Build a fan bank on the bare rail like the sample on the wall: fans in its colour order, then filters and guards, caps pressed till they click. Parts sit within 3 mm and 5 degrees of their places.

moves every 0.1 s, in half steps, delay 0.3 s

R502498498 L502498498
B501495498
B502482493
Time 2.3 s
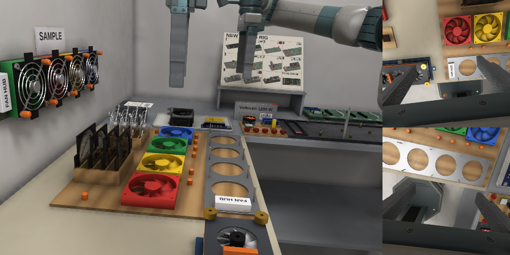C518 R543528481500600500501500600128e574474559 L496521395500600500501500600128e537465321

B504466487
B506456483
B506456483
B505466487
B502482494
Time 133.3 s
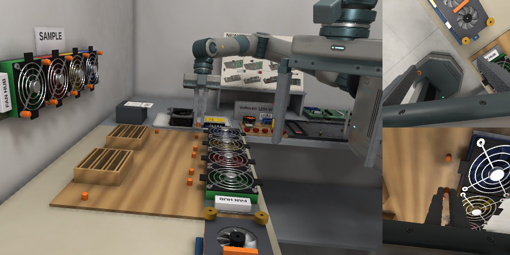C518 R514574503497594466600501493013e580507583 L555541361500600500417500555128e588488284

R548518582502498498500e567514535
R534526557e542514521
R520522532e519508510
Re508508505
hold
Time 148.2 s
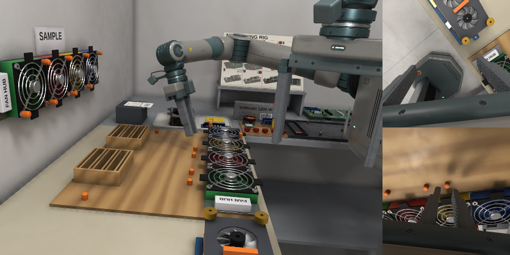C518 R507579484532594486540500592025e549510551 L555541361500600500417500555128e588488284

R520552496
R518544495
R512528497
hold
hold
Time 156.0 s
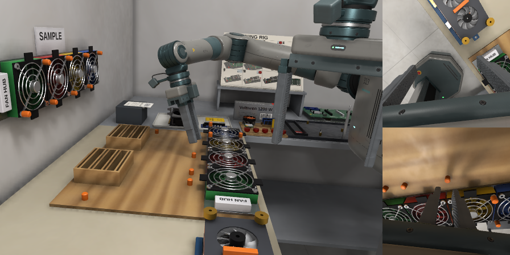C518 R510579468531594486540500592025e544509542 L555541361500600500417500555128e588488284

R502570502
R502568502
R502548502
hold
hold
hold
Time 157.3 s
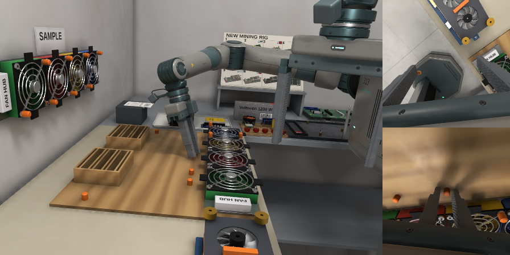C518 R510591468531594486540500592025e543516542 L555541361500600500417500555128e588488284

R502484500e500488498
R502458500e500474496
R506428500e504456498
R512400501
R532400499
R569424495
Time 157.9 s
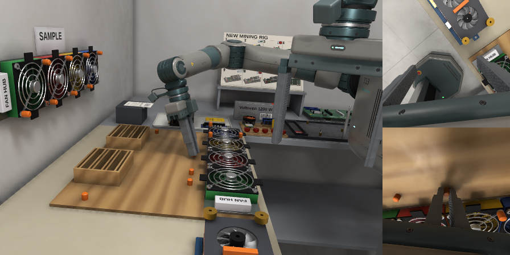C518 R510588468531594486540500592013e543513542 L555541361500600500417500555128e588487284

R607458492
R641482491e534480553
R657494490e534486553
R659500492e532486547
R637510493
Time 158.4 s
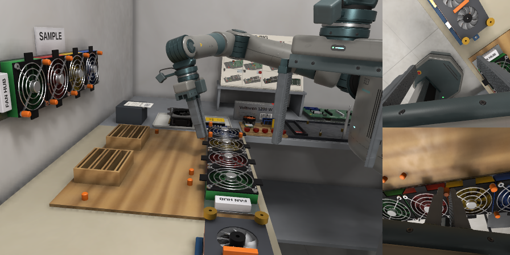C518 R520574467530594487540500592013e548505548 L555541361500600500417500555128e588488284

R605522494
R566526497
R536520499
hold
R508504501
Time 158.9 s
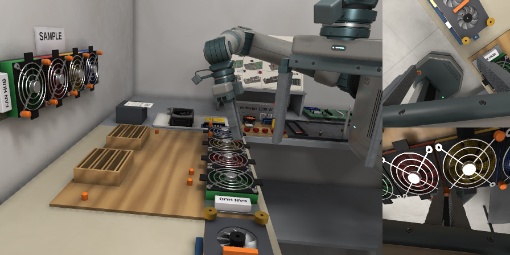C518 R546576465531594487540500592013e552504555 L555541361500600500417500555128e588488284

R504500500
hold
hold
R502508500
R502516500
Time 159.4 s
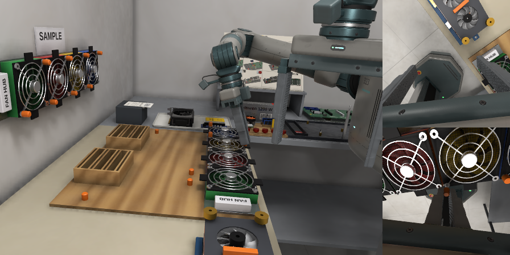C518 R548577465531594486540500592013e552505555 L555541361500600500417500555128e588488284

R502522500
R502524502
hold
hold
hold
hold
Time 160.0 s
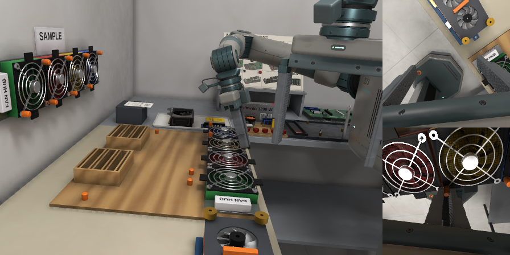C518 R548581465531594486540500592013e552507555 L555541361500600500417500555128e588488284

R502510500
R504516500
R506524498
R506530498
hold
R506526498
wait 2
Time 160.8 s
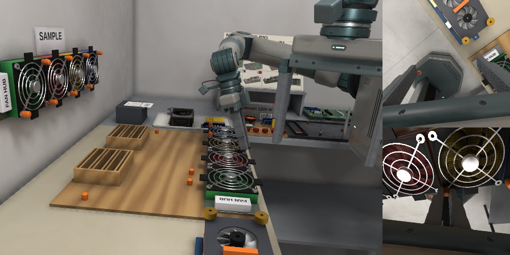C518 R548582465531594486540500592014e552508555 L555541361500600500417500555128e588488284

R504512500
R502504500
R500500502e500494498
R500496502
R500494502
hold
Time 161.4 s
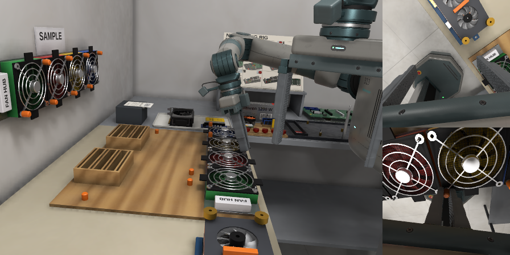C518 R548582465532594486540500592013e552509555 L555541361500600500417500555128e588488284

hold
hold
R500496500
R500498500500500500512
hold
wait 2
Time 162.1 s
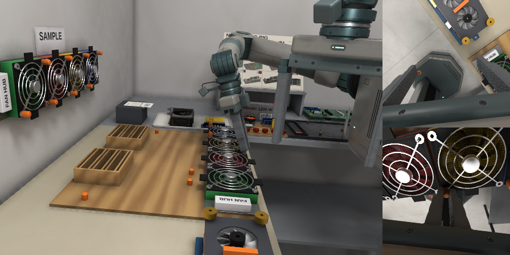C518 R548582465531594486540500592015e552508555 L555541361500600500417500555128e588488284

R502496502
R500474504
R493452508500502502500
R470446526500506502500
R442454548500512500500
R410474571500518500500e525498534
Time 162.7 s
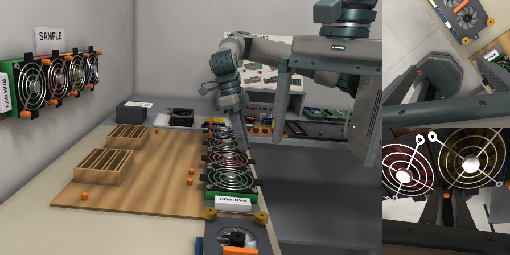C518 R548580465531594486540500591025e552506555 L555541361500600500417500555128e588488284

R387492589500524500500e525508536
R372502600500526500500e522514532
R368508604500528500500e514518523
R365510608500528500500e505522512
R363512608502528502500e500520504
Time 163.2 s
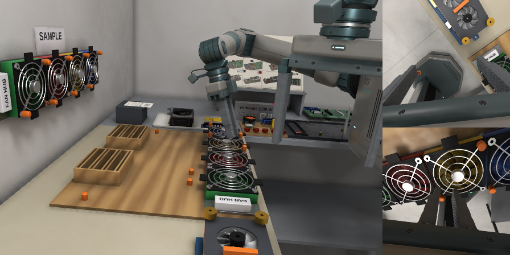C518 R531574477530594483551500586025e557505561 L555541361500600500417500555128e588488284

R363510608502528502500e489520491
R363510608502528502500e481516480
R363510606502530502500e470516468
R363510606502528502500e463518455
R368510602502528502500e456520442
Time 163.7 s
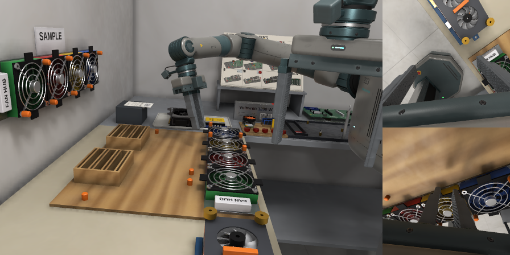C518 R508576496527594478564500577025e557509562 L555541361500600500417500555128e588488284

R376510597502526502500
R399510580502522502500
R423506560502516502500
R453504536502510502500
hold
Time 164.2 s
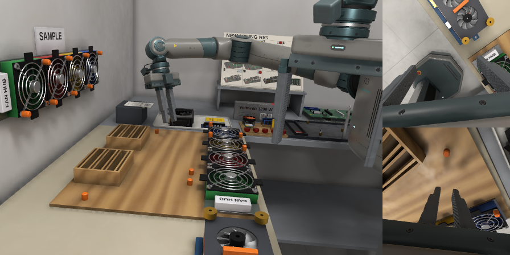C518 R482578515523594473577500564025e549513552 L555541361500600500417500555128e588488284

R491500507
hold
hold
hold
R502526500
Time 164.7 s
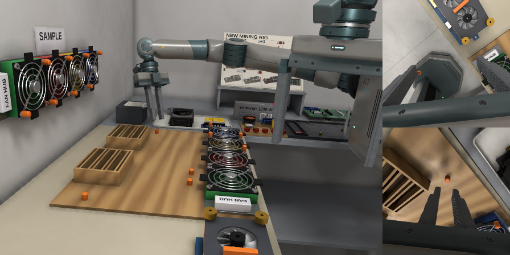C518 R474579521521594472581500559025e546514547 L555541361500600500417500555128e588488284

R504552500
R504570500
R504568500
R502548500
hold
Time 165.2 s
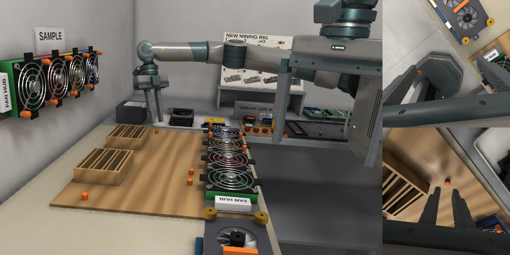C518 R474585521521594473581500559025e546517547 L555541361500600500417500555128e588488284

hold
hold
hold
R504498500500500500475
hold
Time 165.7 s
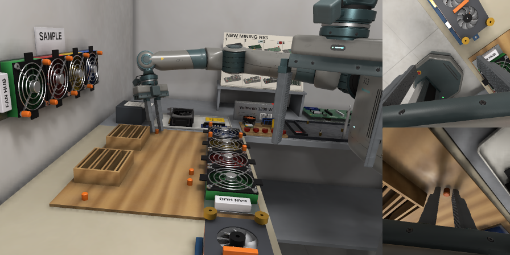C518 R474591521520594472581500559025e546521547 L555541361500600500417500555128e588488284

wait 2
R502494500
R502472500
R502446498
R504414496
R511396489
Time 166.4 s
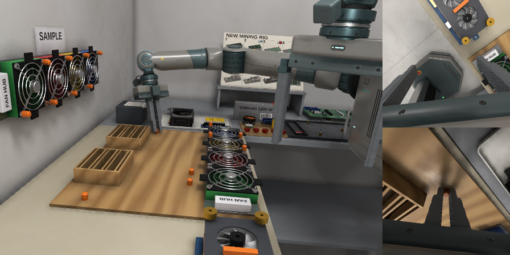C518 R474590521521594472581500559013e546520547 L555541361500600500417500555128e588488284

R531410466
R551436440e527454534
R575466410500500500500e536468549
R593484387e534474547
R604494374
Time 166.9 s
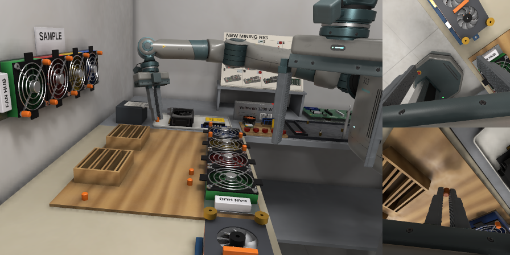C518 R477575517520594473581500559013e548512550 L555541361500600500417500555128e588488284

R611498366
R613500364
R613502362
R613502364e497486492
R611502366
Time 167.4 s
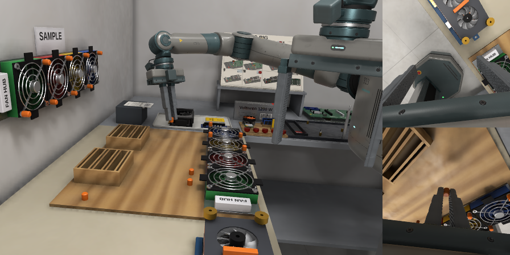C518 R495573495519594474581500559013e554507558 L555541361500600500417500555128e588488284

R604502374
R593504385
R573514411
R551524438
R531522466
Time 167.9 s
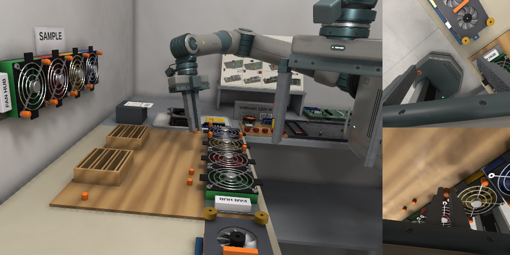C518 R515574470520594473581500559013e553504556 L555541361500600500417500555128e588488284

R515516483
hold
hold
hold
hold
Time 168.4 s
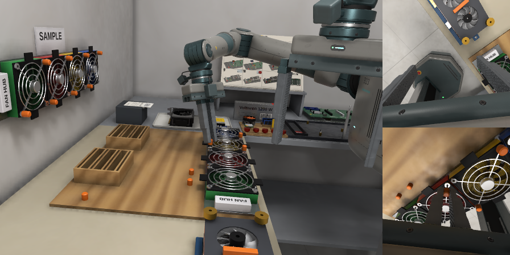C518 R521577462520594473581500559013e551505553 L555541361500600500417500555128e588488284

R502506502
R502514504
R502520504
R502522504
R502516502
hold
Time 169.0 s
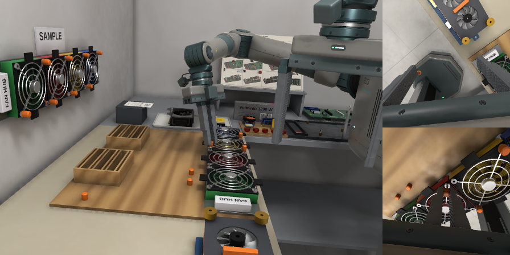C518 R521579462520594473581500559013e551506553 L555541361500600500417500555128e588488284

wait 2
R504508500
R504516498e496504496
R504522496
R506528496
R506530496
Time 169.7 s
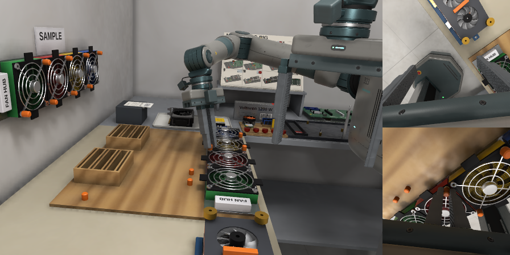C518 R521581462520594472581500559013e551508553 L555541361500600500417500555128e588488284

hold
hold
hold
hold
hold
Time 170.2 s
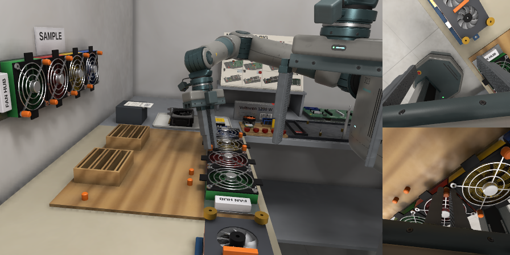C518 R522582462520594472581500559013e551508553 L555541361500600500417500555128e588488284

R502512498
R502504500
R500498502
R500494502
hold
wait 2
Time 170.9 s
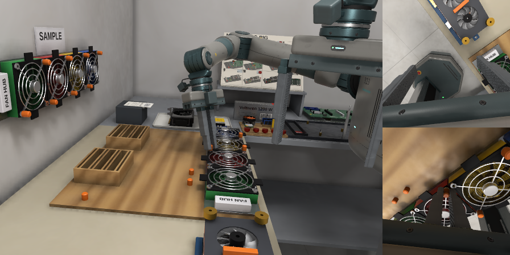C518 R521582462521594473581500559013e551508553 L555541361500600500417500555128e588488284

L490508521502500498493
R500496500500500500512 L476520544504500496481
L458534577508500495500
R502494502500500500500 L442546600510500495486
R504474504 L431556619513500493500e394482578
R505448512502500502508 L424560628513500493487e387486587
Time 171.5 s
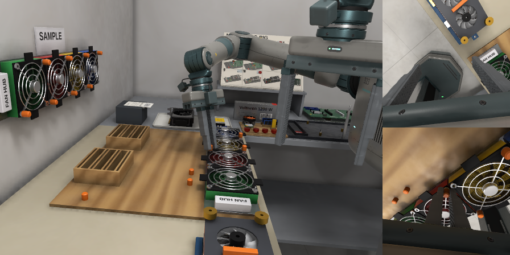C518 R521582462520594473581500559025e551507553 L552543366502600502417500555109e583486287

R511426541504502502500 L421562634515500491500e386494593
R522422578508504505511 L421564636515500491486e386508599
R533434619510506507500 L421564638517500491500e390520602
R538448649511508509510 L421564640517500493487e394528604
R543460668513508509500 L419564640517500493500e399536607
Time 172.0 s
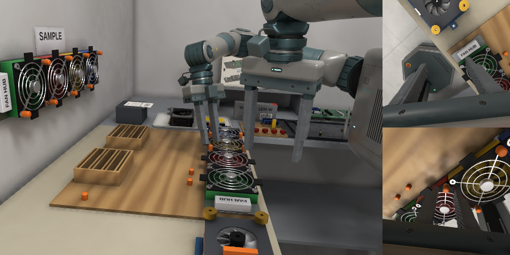C518 R522573466519595474581500559044e554502556 L538555389508599510417501555068e563484303

R547464674515510509511 L419564638517500493486
R549466674517508509500e619494598 L419564636515500493500
R546466676517510509511e623500592 L419562634515498493489
R546468676517508509500e624506584 L422560630515498493500
R546468678517510509511e624514576 L426556621515498493495
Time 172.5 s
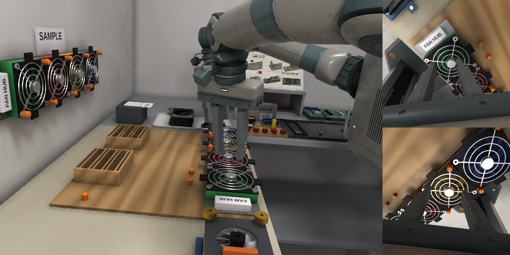C518 R529565493512597480584501554065e574498576 L524566412513597518417501556041e544490323

R548468678517508507500 L440546600512500495500
R546466676517510507509 L454536575510500497500
R547466670517508507500 L472520546
R544468660517508507504
R538474633516508505500
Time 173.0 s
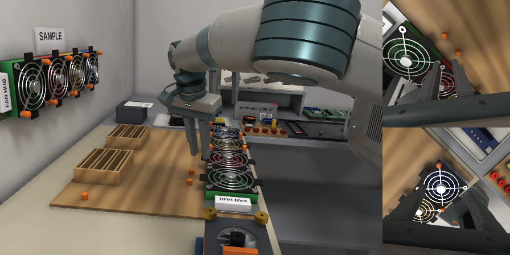C518 R537559527505599490587501549096e599501592 L510577435519595526417501555025e532500342

R528480602514506505500
R517486564
R509492533
hold
hold
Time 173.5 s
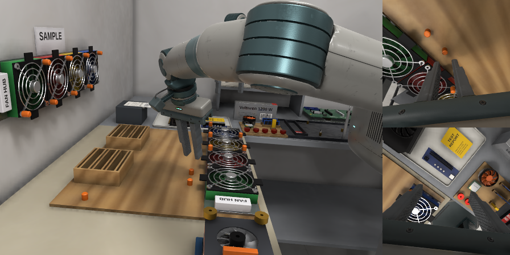C518 R544554554500600498589501545100e615507598 L508579440519594528417500555025e531502345

hold
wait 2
Re498490498
R502496496 L502498496
hold
hold
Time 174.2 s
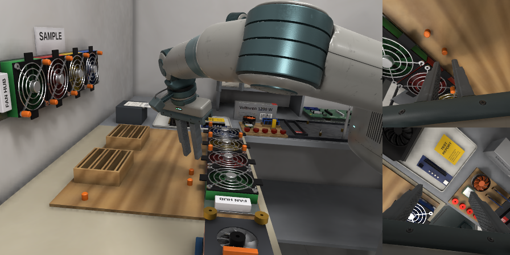C518 R545554557500600500590500544100e616508598 L507579440519594528417500555025e531502344

hold
hold
L500526498
L500552496
L500570496
R500498496 L500568496
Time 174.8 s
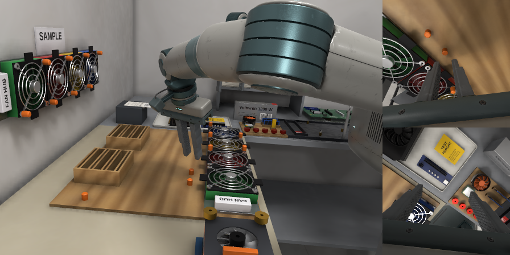C518 R545554557500600500590500544100e617507598 L507579440519594528417500555025e531502344

L502548498
hold
hold
hold
hold
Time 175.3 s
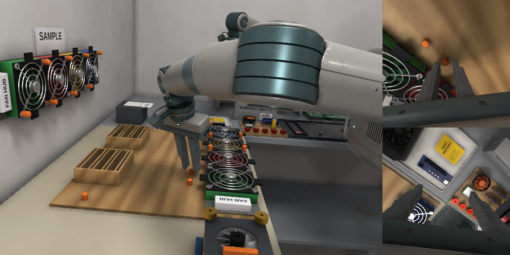C518 R545554557500600500590500544100e616507598 L507590439519594528417500555025e529508344

L502500498502500500475
hold
hold
L502498498500500500500
L502494498
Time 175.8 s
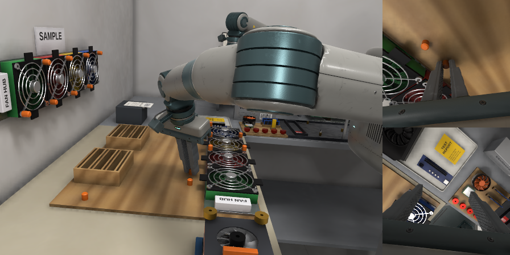C518 R545554556500600500590500544100e616507598 L507591439519594529417500555013e529509344

L502472498e502480506
L502444498
L504412496
L511396489
L535410467
L561438443
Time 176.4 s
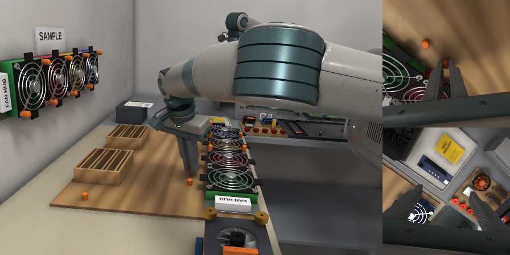C518 R545554557500600500590500544100e616507598 L508585439519594529417500555013e530505344

L589468415e546472405
L608486396
L621498385
L625500383
L621504387
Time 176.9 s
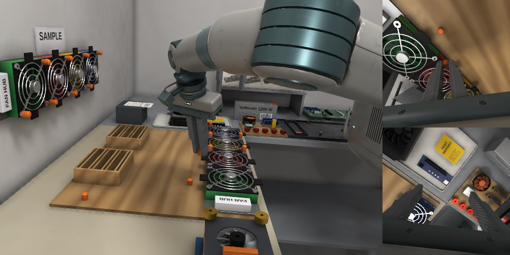C518 R545554556500600500590500544100e616507598 L516573431518594529417499555013e537497331

L610506398e574506395
L586516420
L563526443
L537524467
hold
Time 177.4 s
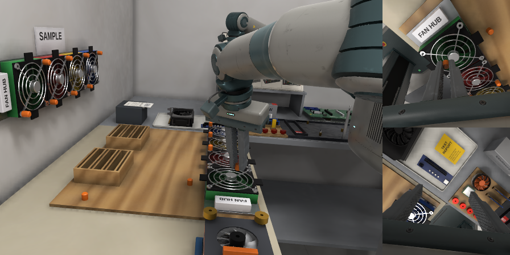C518 R545554556500600500590500544100e616507598 L538574410518594529416499555013e551497308

hold
hold
hold
hold
L500506498
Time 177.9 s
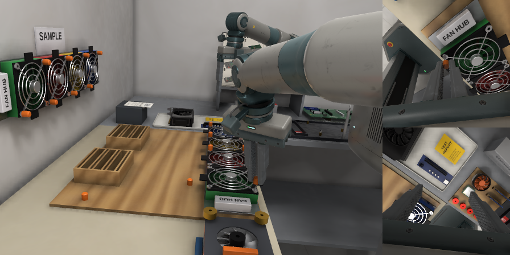C518 R545554556500600500590500544100e616507598 L544577405519594529417500555013e554499305

L498514498
L498522498
L500524498
L502518498
L502516498
hold
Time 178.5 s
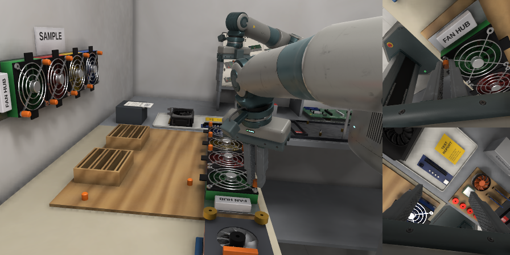C518 R545554556500600500590500544100e616507598 L544579405519594529417500555013e554501305

hold
hold
L502508500
L502516502
L504522502
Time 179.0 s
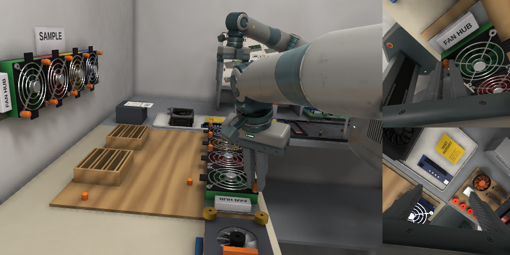C518 R545554556500600500590500544100e616507598 L544581404519594529417500555013e553502304

L504528504
L504530504
hold
hold
hold
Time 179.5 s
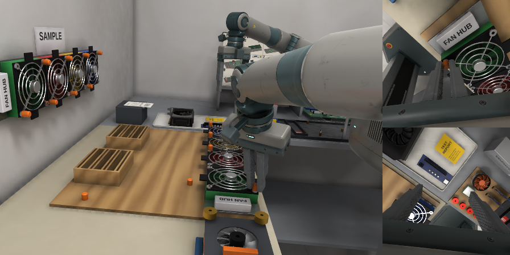C518 R545554556500600500590500544100e616507598 L544582405519594529417500555014e553502305

hold
hold
L502512500
L500504498
L500498498
L498494498
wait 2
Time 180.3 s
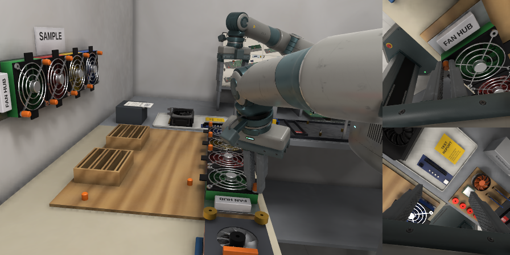C518 R545554556500600500590500544100e616507598 L544582405519594529417500555013e553503305

hold
hold
L498496498
L498498498500500502512
hold
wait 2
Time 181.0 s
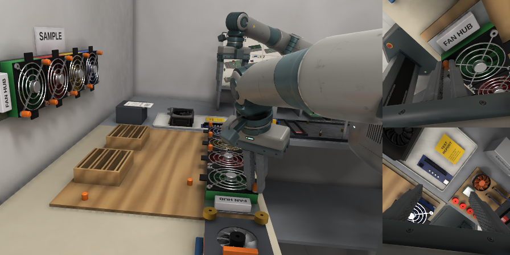C518 R545554556500600500590500544100e616507598 L544582405519594529417500555013e553503305

L500496500e500490502
L498476500
L494454502500504500500
L473448512500514500500
L446454524500528500500
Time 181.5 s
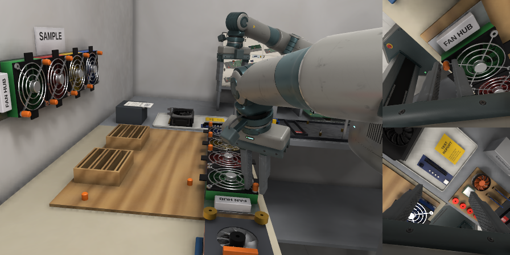C518 R545554556500600500590500544100e616507598 L544581404519594529417500555025e553502305

L415476539500542500500
L390496552500554500500e420510606
L375510558500562500500e412520626
L367516562500566500500e413526638
L371516558502564502500e421530640
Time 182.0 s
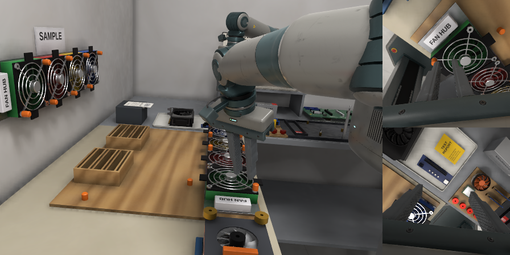C518 R545554556500600500590500544100e616507598 L530575410525594523431500573025e546500314

L379516555502560502500
L402514543502550502500
L425510532500538502500
L454506519500524502500
hold
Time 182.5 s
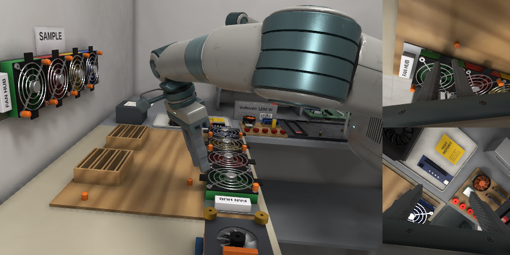C518 R545554557500600500590500544100e616507598 L509578420533594513462500592025e532505339

L492500501
hold
hold
hold
L506514500
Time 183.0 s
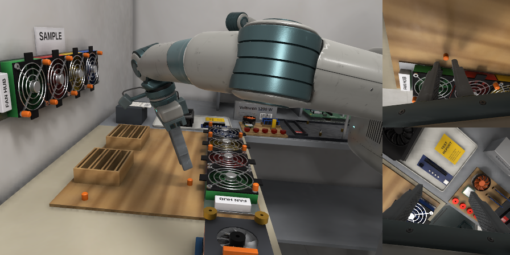C518 R545554556500600500590500544100e616507598 L503579423533594510472500596025e529506346

L512530501
L518548503
L520556504
L520554504
L518546503
L514528501
L508514501
